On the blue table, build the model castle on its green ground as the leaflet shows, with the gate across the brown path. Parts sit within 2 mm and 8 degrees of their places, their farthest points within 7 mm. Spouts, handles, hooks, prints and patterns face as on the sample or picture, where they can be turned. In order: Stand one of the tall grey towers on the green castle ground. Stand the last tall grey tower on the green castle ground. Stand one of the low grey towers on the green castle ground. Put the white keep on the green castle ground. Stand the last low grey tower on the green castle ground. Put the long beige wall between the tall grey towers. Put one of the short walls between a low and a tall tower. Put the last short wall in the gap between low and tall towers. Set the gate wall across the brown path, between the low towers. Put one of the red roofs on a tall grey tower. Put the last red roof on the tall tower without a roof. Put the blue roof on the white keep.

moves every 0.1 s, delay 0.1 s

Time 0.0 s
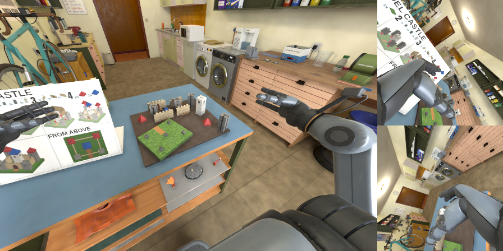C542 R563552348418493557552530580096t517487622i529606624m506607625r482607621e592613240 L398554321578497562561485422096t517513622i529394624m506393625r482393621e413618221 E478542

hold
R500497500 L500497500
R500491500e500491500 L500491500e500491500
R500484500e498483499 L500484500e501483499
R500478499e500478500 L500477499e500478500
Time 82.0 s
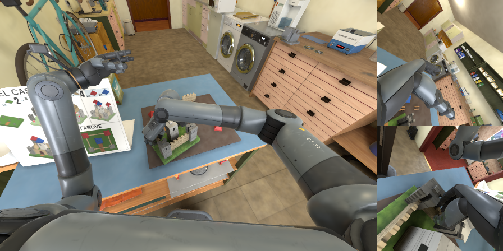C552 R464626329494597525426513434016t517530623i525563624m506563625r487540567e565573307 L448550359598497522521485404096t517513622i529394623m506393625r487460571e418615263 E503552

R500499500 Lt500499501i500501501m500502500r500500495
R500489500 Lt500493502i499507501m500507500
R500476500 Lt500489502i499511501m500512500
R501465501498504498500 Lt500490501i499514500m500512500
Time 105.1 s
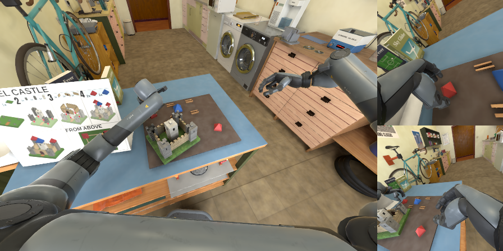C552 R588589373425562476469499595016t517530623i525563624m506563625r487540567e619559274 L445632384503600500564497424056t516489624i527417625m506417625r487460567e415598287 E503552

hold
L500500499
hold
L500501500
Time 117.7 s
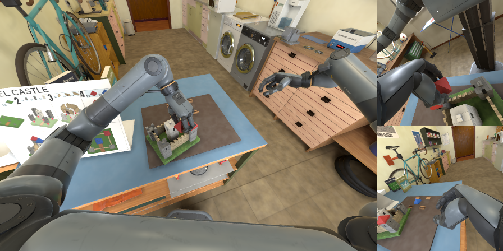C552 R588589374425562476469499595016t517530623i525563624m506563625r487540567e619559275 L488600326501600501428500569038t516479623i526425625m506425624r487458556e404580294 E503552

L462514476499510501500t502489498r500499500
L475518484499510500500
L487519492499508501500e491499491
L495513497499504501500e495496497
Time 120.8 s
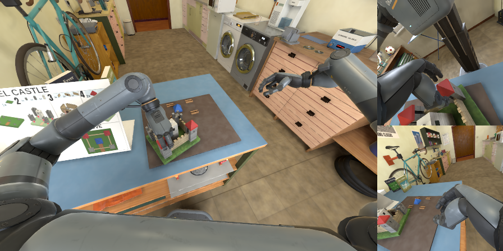C552 R588589374425562476469499595016t517530623i525563624m506563625r487540567e619559275 L474606318502600500439501579053t517488623i527418624m506418624r487459562e396578287 E503552

L505487542499486500500r500501503
L506494548499484500500r500501502
L506498549500483500500
L506499549501483500500
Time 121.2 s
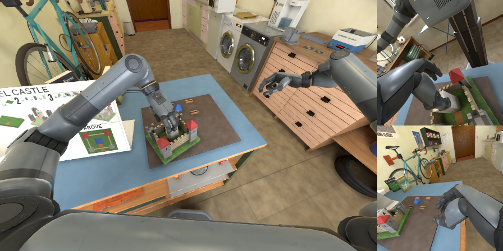C552 R588589373425562476469499595016t517530623i525563624m506563625r487540567e619559275 L476602337501600499423502564064t517493623i527413624m506413624r487460566e402576294 E503552

L505499549501483500500m500500501
L505500549501483500500
L506501550501483500500
L506503550501483501500
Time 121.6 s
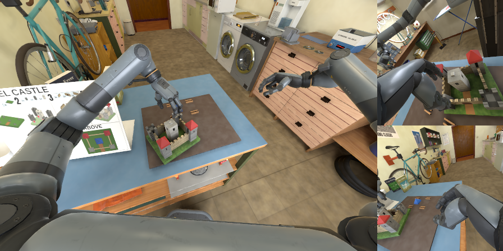C552 R588589374425562476469499595016t517530623i525563624m506563625r487540567e619559275 L478602359501600499409502542064t516493623i527413624m506413625r487460567e412573303 E503552

L506507550501483501500
L506511549501482500500e525490515
L505517546501482500500e525491513
L504524543501483500500
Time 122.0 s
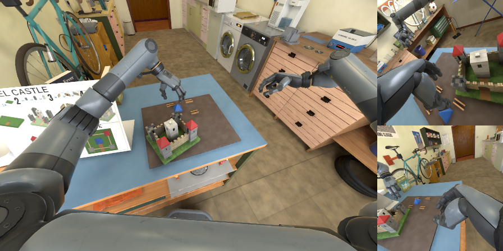C552 R588589374425562476469499595016t517530623i525563624m506563625r487540567e619559275 L481605380501600499401501517064t516493623i527413624m506413625r487460567e423569309 E503552

L504532538501483500500
L504538531501483501500
L503542522501483501500
L501542514501483501500
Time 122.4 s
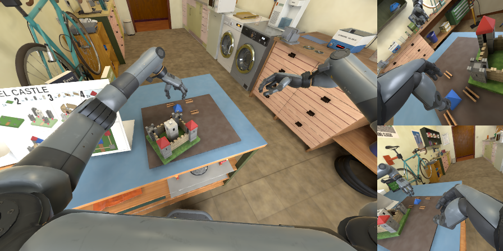C552 R588589373425562476469499595016t517530623i525563624m506563625r487540567e619559275 L483620395500600498400500492064t516493623i527413624m506413625r487460567e435570312 E503552

L500535507502485500500
L500527502502487500500
L499515500501492500500
hold
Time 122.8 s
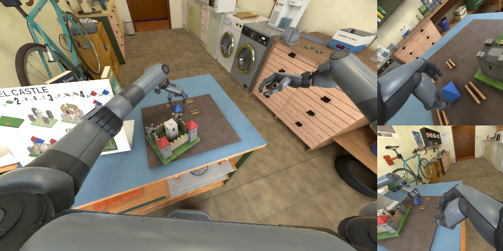C552 R588589374425562476469499595016t517530623i525563624m506563625r487540567e619559275 L483634398500600499404500471064t517493623i527413624m506413625r487460567e434577310 E503552

hold
L500501500
hold
L500501500
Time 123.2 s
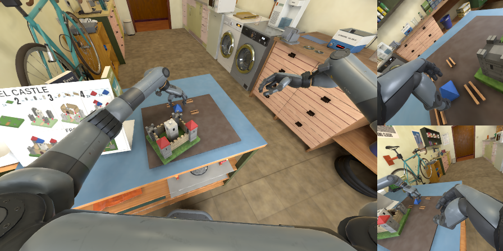C552 R588589374425562476469499595016t517530623i525563624m506563625r487540567e619559275 L483634398500600500405500470064t517493623i527413624m506413625r487460567e434577310 E503552

L499507500
L499514500
L500517500
L500516500t500496501i500503501m500502500
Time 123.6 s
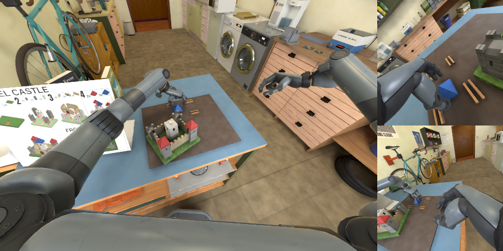C552 R588589374425562476469499595016t517530623i525563624m506563625r487540567e619559275 L482638398500600500405500470064t517493623i527413624m506413625r487460567e436578310 E503552

L500513500m500501500
L499509500t500492500i500504500m500503499r500500499
L500505499t500498500m500503500r500499500
L500503499t500497500i500501500m500502500
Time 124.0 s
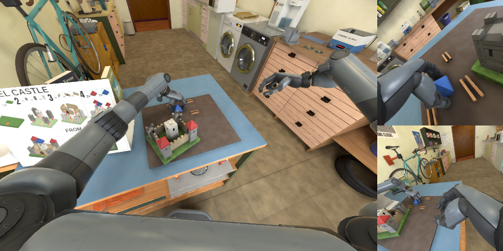C552 R588589374425562476469499595016t517530623i525563624m506563625r487540567e619559275 L482643398500600500405500470058t517490624i527416625m506415624r487460566e438578310 E503552

Lt501491500i500503500m500505500r500500498
Lt501487499i500505500m500506499r500500497
Lm500506499
L501503500500500500500t501487498i500505499m500505499r500500497
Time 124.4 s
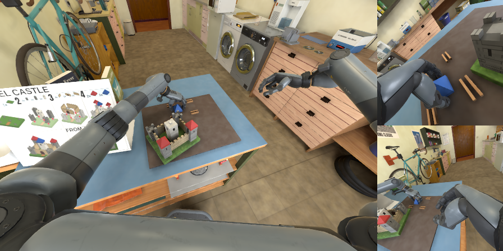C552 R588589374425562476469499595016t517530623i525563624m506563625r487540567e619559275 L482643398500600500405500470050t516487624i527420625m506420624r487460564e438578310 E503552

Lt501488499i500506500m500505500r500500497
Lt501489499i500506500m500506500
Li500506500m500506499r500500497
Lt501488499i500506500m500507499
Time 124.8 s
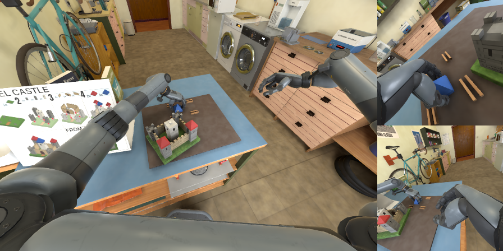C552 R588589374425562476469499595016t517530623i525563624m506563625r487540567e619559275 L482643398500600500405500470046t516485623i526422625m506422624r487459561e438578310 E503552

Lt501487498r500499497
L500495499500499500500
L500484499500497500500
L499468499500496500500i500506499r500499498e477495498
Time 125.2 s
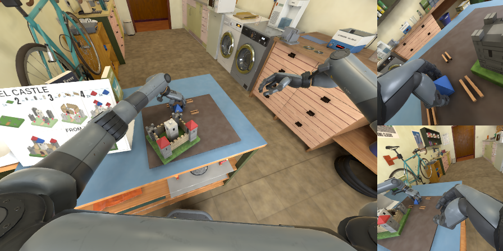C552 R588589373425562476469499595016t517530623i525563624m506563625r487540567e619559275 L483641398500600500405500469046t516484623i526422625m506422625r487459558e435579309 E503552

L499456496500495500500
L499450491500495500500
L500448487500495500500
L499450481500494500500
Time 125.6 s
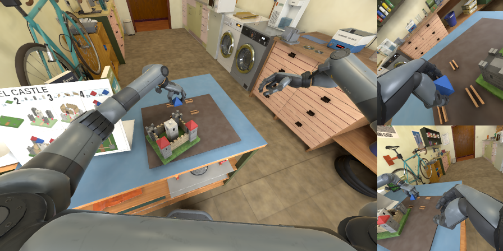C552 R588589374425562476469499595016t517530623i525563624m506563625r487540567e619559275 L482622396499600500408500462046t516484623i526422625m506422625r486458556e423575307 E503552

L499454474500494499500
L499462465499495499500
L498470457499495500500
L497481451500495500500e466501477
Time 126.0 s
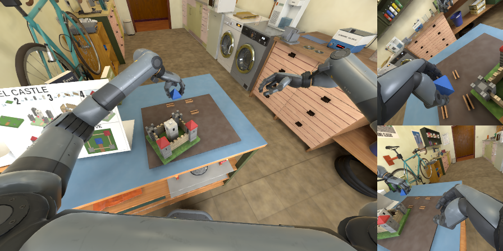C552 R588589373425562476469499595016t517530623i525563624m506563625r487540567e619559275 L482603383500600500411500454046t516484623i526422625m506422625r486458556e409575300 E503552

L498491447500495500500
L498498446499494500500
L498501447499494500500
L498503449499495500500
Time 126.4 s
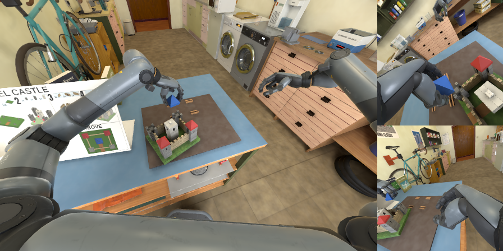C552 R588589374425562476469499595016t517530623i525563624m506563625r487540567e619559275 L481599360500600501416500446046t516484623i526422625m506422625r486458556e396576288 E503552

L498505452499495500500
L499508463499495500500
L499510477499496500500
L500508490
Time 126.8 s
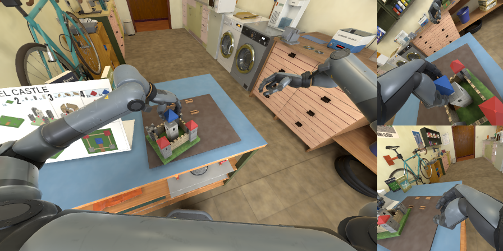C552 R588589374425562476469499595016t517530623i525563624m506563625r487540567e619559275 L481602342500600501421500439046t516484623i526422625m506422625r486458556e389578278 E503552

L500504498
hold
hold
L500501500501500500500
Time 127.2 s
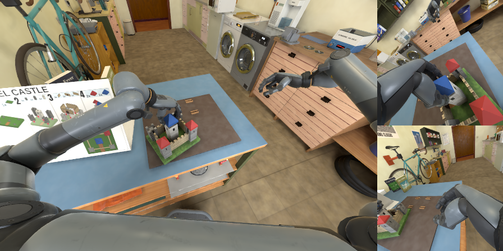C552 R588589373425562476469499595016t517530623i525563624m506563625r487540567e619559275 L480603340499600500421500438046t516484623i526422625m506422625r486458556e389578277 E503552

L499502500502500500500
L499503500
L499503500
L500503500
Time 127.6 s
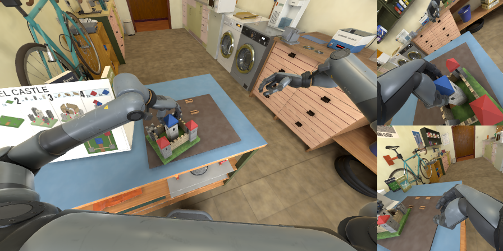C552 R588589374425562476469499595016t517530623i525563624m506563625r487540567e619559275 L480604340499600502421501439046t516484623i526422625m506422625r486458556e389578277 E503552

L500504500
L500509500
L500513500
L500511500
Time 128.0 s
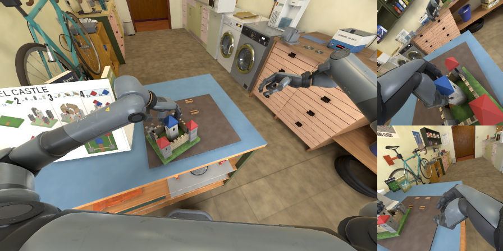C552 R588589374425562476469499595016t517530623i525563624m506563625r487540567e619559275 L480607341500600502421501438046t516484623i526422625m506422625r486458556e389579276 E503552

hold
hold
L500503500t501494500i500503500m500503500
L499501500t500499500i500499500m500500501
Lt500501500m500499500
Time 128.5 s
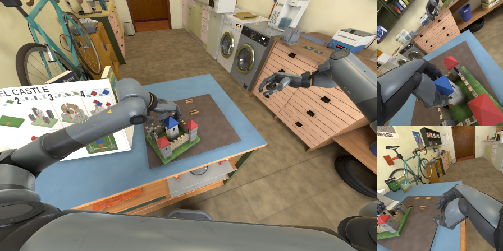C552 R588589374425562476469499595016t517530623i525563624m506563625r487540567e619559275 L480607341500600502421501438046t516485623i526422625m506422625r486458556e389580276 E503552

L500502500500500500500t500501500i500498500m500498500
Lt500502500i500498500m500498499
Lt500503500i500497500m500497500
Lt500507500i501494500m500493500r500501504
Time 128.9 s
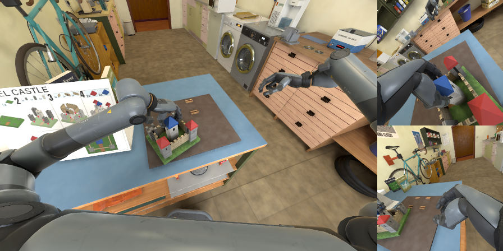C552 R588589374425562476469499595016t517530623i525563624m506563625r487540567e619559275 L480608340500600502421501438051t516487623i527420625m506420624r486458556e389580276 E503552

L500497500t500505500m500494500r500502506
L500486499r500503507
L498473500t501501500r500501506
L493462502t501506500i501494500m500494500r500500505
